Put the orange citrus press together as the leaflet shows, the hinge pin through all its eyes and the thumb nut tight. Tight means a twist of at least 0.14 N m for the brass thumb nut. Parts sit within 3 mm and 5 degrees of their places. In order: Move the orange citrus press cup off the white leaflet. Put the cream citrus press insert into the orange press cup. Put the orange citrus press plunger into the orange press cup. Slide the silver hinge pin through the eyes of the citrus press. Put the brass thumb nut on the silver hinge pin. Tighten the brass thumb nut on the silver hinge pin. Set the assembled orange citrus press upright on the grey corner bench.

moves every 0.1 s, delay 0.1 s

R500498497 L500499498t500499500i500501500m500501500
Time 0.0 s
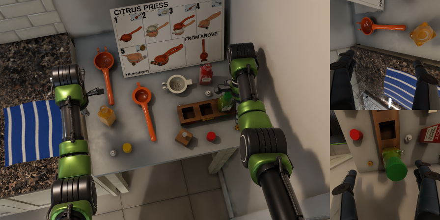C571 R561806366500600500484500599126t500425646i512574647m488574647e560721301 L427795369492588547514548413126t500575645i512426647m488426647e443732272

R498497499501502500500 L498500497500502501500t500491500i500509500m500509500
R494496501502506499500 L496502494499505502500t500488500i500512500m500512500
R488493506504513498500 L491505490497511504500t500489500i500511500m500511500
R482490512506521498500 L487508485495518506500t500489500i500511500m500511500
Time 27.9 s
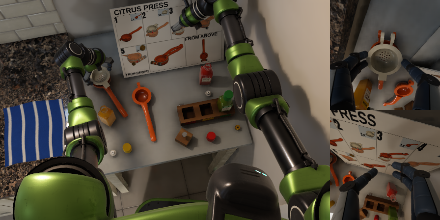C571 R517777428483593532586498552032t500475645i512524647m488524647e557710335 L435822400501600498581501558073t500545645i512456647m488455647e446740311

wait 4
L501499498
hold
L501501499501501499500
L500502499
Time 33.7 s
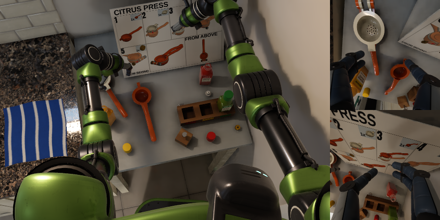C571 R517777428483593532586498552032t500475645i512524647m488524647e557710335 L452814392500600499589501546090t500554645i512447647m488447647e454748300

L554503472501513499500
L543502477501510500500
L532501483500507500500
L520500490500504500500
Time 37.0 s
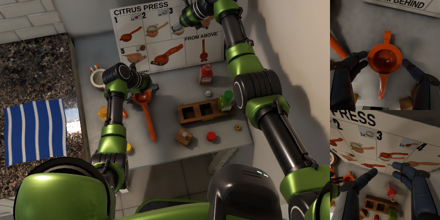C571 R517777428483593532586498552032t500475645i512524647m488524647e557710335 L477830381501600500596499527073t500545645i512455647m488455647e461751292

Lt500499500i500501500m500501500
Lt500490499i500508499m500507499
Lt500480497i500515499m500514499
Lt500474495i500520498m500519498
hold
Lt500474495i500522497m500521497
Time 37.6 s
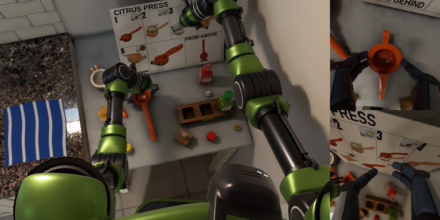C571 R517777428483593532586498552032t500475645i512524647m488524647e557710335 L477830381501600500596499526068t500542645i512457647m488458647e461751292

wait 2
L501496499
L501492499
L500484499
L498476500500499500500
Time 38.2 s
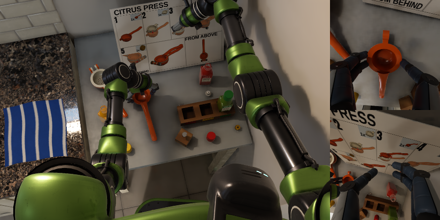C571 R517777428483593532586498552032t500475645i512524647m488524647e557710335 L477829381501600500596499527067t500541645i512456647m488458647e461751292

L490469505499497500500
L480466511498495500500
L465469519497492499500t500484496i500516497m500516497
L453475526497489499500t500492500i500507500m500510500
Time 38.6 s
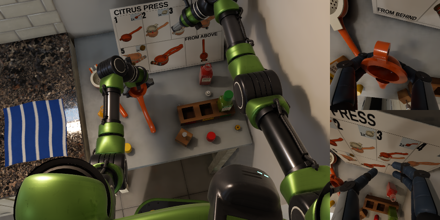C571 R517777428483593532586498552032t500475645i512524647m488524647e557710335 L472818383501600499595500530030t500521642i512475644m488473645e460751292

L444483530496487499500t500497501i500502501m500507500
L440489532496485499500t500502502i500497502m500503501
L442497531496485499500t500502501i500495501m500502500
L448502527497486499500t500503501i500495501m500501500
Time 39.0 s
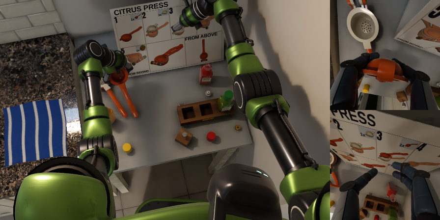C571 R517777428483593532586498552032t500475645i512524647m488524647e557710335 L453813394503600494589500545028t500522644i512479645m488474646e454746303

L461506520498489499500m500500501
L473506513499492500500t500502501i500497501m500499501
L486504506t500500501i500499501m500501501
hold
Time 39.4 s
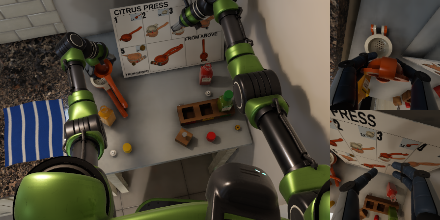C571 R517777428483593532586498552032t500475645i512524647m488524647e557710335 L440815401506599492583500556033t500524645i512475646m488473647e446738314

hold
hold
hold
hold
Lm500501500
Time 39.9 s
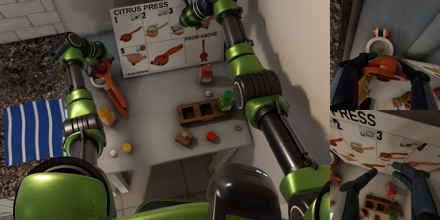C571 R517777428483593532586498552032t500475645i512524647m488524647e557710335 L439816402505600492582500557034t500525646i512475646m488474647e445737315

Lt500500499
hold
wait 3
L505499497
L510499495501501500500
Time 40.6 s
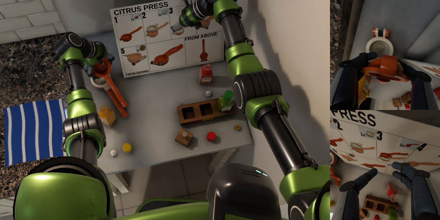C571 R517777428483593532586498552032t500475645i512524647m488524647e557710335 L439816402505600492582500557034t500526645i512475646m488474647e445737315

L517499491
L522499489502501501500
L528500486502502501500
L532500485502502501500
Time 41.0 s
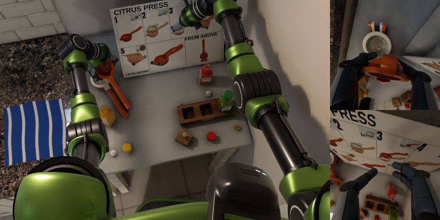C571 R517777428483593532586498552032t500475645i512524647m488524647e557710335 L443816400505600493583500556034t500526645i512475646m488474647e448740312

L534501484502502501500
L534501484502502501500
L533501484502503501500
L532502484
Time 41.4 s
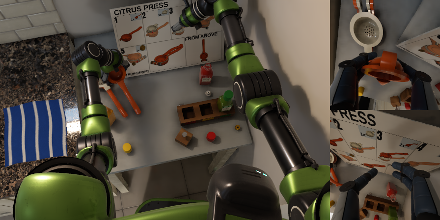C571 R517777428483593532586498552032t500475645i512524647m488524647e557710335 L454817395503600495584500554034t500526645i512475646m488474647e453746304

L532505485501502501500
L531508485502502501500
L529511486502502501500
L528513487502502500500
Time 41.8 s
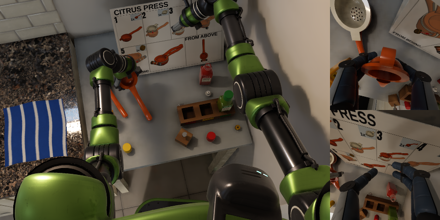C571 R517777428483593532586498552032t500475645i512524647m488524647e557710335 L465818390502600497586500552034t500526645i512475646m488474647e458749297

L525515488501502500500
L522515489501502500500
L519516491
L515516492501501500500
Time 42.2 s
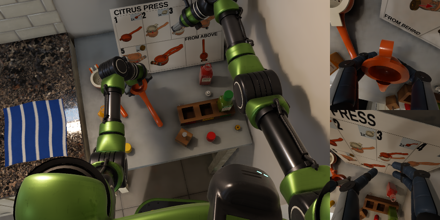C571 R517777428483593532586498552032t500475645i512524647m488524647e557710335 L474824386501600499587500549034t500526645i512475646m488474647e461751293

L511514494
L507513495
L505510497501500500500m500500499
L504507498
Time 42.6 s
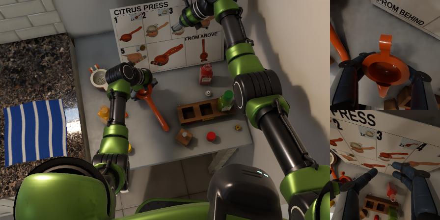C571 R517777428483593532586498552032t500475645i512524647m488524647e557710335 L478829384501600499587500549035t500526645i512475646m488474647e462751292

hold
Li500499500m500501500
hold
hold
hold
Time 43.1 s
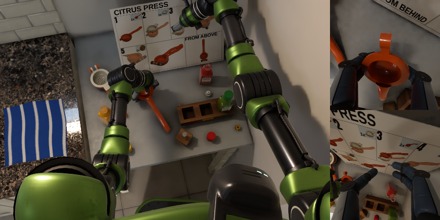C571 R517777428483593532586498552032t500475645i512524647m488524647e557710335 L479831384501600500587499549035t500526645i512474647m488474646e462751292

L500499499500500501500
hold
L500499499i500501500
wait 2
L500500499
L500501499
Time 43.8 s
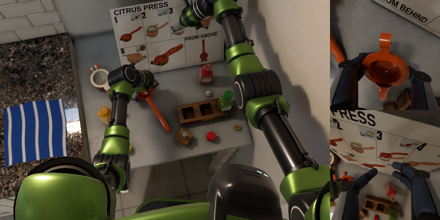C571 R517777428483593532586498552032t500475645i512524647m488524647e557710335 L479831384500600500587500549035t500526645i512474647m488474646e462751292

L500503499
L500504499
L500504499
L500503499
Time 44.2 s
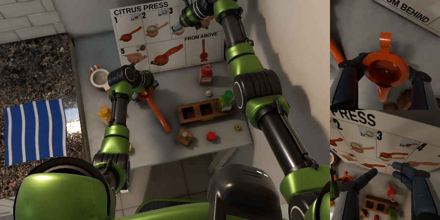C571 R517777428483593532586498552032t500475645i512524647m488524647e557710335 L479832384500600500587500549035t500526645i512474647m488474646e462751292

L501503498
L501503498
L501502498
L500499499
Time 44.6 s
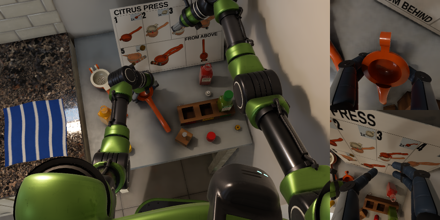C571 R517777428483593532586498552032t500475645i512524647m488524647e557710335 L479834384500600500587500549035t500526645i512474646m488474646e462751293

hold
hold
hold
hold
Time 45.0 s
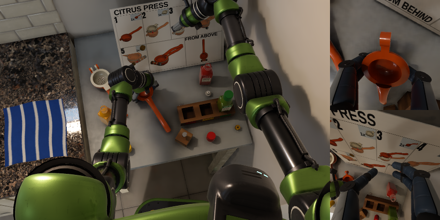C571 R517777428483593532586498552032t500475645i512524647m488524647e557710335 L479834384500600500587500549034t500526645i512474646m488474646e462751293

hold
L501497498
L501496498
Lt500501500i500499500m500499500
L500497499t500503500i500497500m500497500
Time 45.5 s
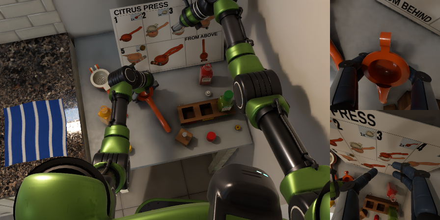C571 R517777428483593532586498552032t500475645i512524647m488524647e557710335 L479834384500600500587500549034t500526645i512474647m488474646e462751292

Lt500504500i500496500m500496500
Lt500505500i500495500m500495500
L501497499t500514500i500486500m500488500
L501496499t500525500i500476499m500480500
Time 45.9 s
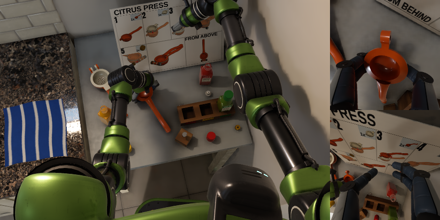C571 R517777428483593532586498552032t500475645i512524647m488524647e557710335 L479833384500600500587500549042t500530645i512470647m488471647e462751292

L502493497t500534498i500472499m500476500
L502491495t500525498i500481499
L503490494t500508500i500492500
L503491494t500497501i500500501
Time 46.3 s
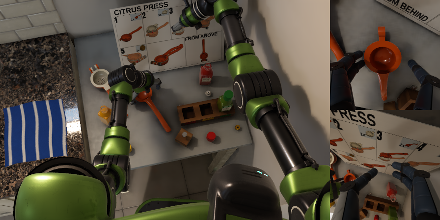C571 R517777428483593532586498552032t500475645i512524647m488524647e557710335 L479831383500600500587500549101t500563644i512443646m488447647e462752291

Lt500494502
Lt500496501i500502500m500499500
hold
hold
L498499501501498500500
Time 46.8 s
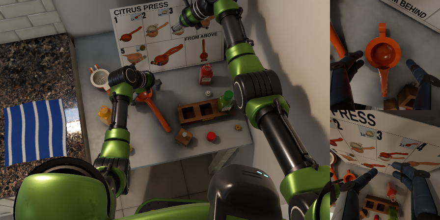C571 R517777428483593532586498552032t500475645i512524647m488524647e557710335 L480829382500600500587500549096t500557646i512444647m488444647e462752289

L496499502501495500500
L494499503501492500500
L495499503500492500500
L496499502500494500500
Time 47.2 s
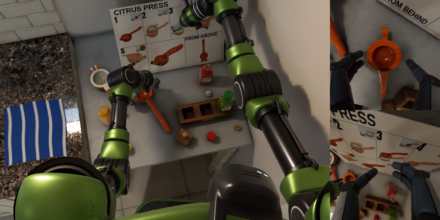C571 R517777428483593532586498552032t500475645i512524647m488524647e557710335 L478829383500600501584500554096t500557646i512444647m488444647e462752289

hold
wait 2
Lt500496500i500504500m500504500
Lt500489500i500512500m500512500
Lt500489500i500512500
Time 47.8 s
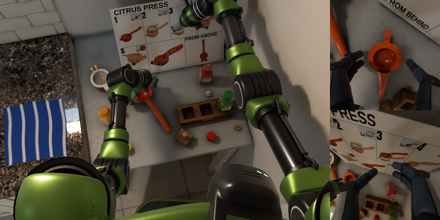C571 R517777428483593532586498552032t500475645i512524647m488524647e557710335 L478829384500600500582500557095t500557646i512445647m488445647e462752289

Lt500489500i500512500m500512500
Lt500489500i500512500m500512500
Lt500488500i500511500m500511500
Lt500496500i500504500m500502500
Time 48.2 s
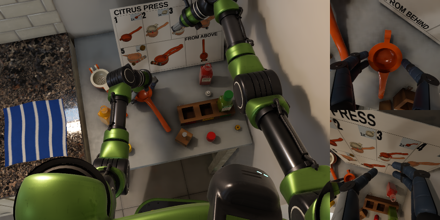C571 R517777428483593532586498552032t500475645i512524647m488524647e557710335 L478829384500600500582500557070t500545646i512457647m488458647e462752289

Lt500486498i500510499m500508499
Lt500477496i500518498m500516498
Lt500475495i500520497m500518497
Lt500474495i500523497m500520497
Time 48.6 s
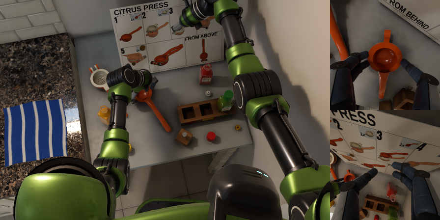C571 R517777428483593532586498552032t500475645i512524647m488524647e557710335 L478829384500600500582500557067t500543645i512458647m488459647e462752289

Li500523496
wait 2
L501497499
L501494499
L501488498
L500482498
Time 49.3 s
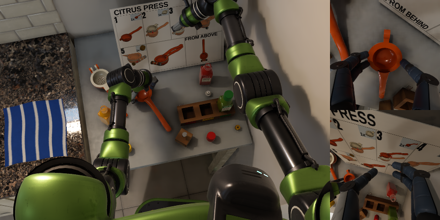C571 R517777428483593532586498552032t500475645i512524647m488524647e557710335 L478829384500600500582500557067t500542645i512458647m488459647e462752289

L500476498
L500472499
L500475499
L500481499
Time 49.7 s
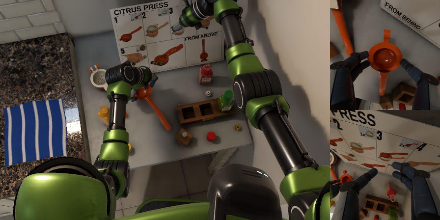C571 R517777428483593532586498552032t500475645i512524647m488524647e557710335 L478822384500600501582499557067t500542645i512458647m488459647e462753287

L501489499
hold
hold
hold
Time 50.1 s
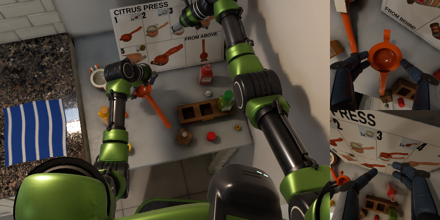C571 R517777428483593532586498552032t500475645i512524647m488524647e557710335 L478817384500600501582500557067t500542645i512458647m488459647e462753287

L496498501
L491497504499500499500
L482495509498500499500
L474493514497500498500
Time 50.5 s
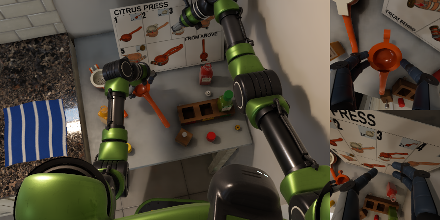C571 R517777428483593532586498552032t500475645i512524647m488524647e557710335 L476816385501600500582499557067t500542645i512458647m488459647e462753287

L465491518497500498500
L460491520497501498500
L457490520497501498500
L455491519
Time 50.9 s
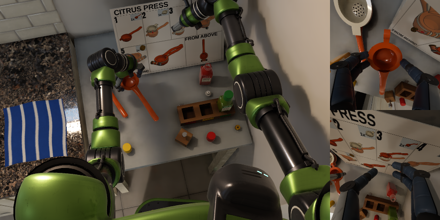C571 R517777428483593532586498552032t500475645i512524647m488524647e557710335 L464814391503600496582500557067t500542645i512458647m488459647e458750296

L455494518498500499500
L456498517498500499500
L460502515498500499500
L466506513498500499500
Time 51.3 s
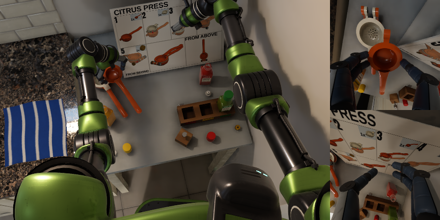C571 R517777428483593532586498552032t500475645i512524647m488524647e557710335 L448813398505600494583500556067t500542645i512458647m488459647e451744306

L475507509
L483506506
hold
hold
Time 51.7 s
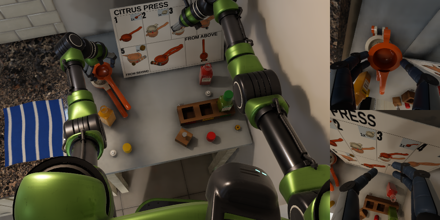C571 R517777428483593532586498552032t500475645i512524647m488524647e557710335 L439816401506600492583500556067t500542645i512458647m488459647e445738315

L500498499
hold
hold
L498501496
